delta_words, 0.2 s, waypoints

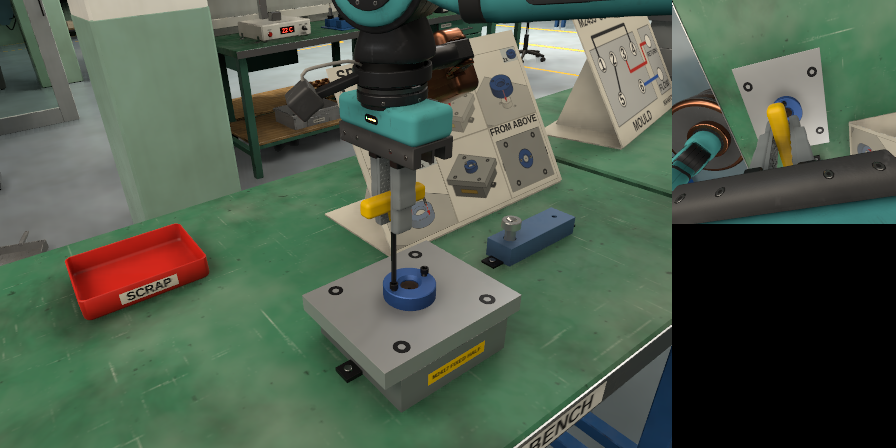R 42 243 451, 0 100 0, -56 0 83, 15. Camera 422, -3 48 88, 100 7 0

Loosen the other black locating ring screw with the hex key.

R down 2 near 1 cw 17 close 15
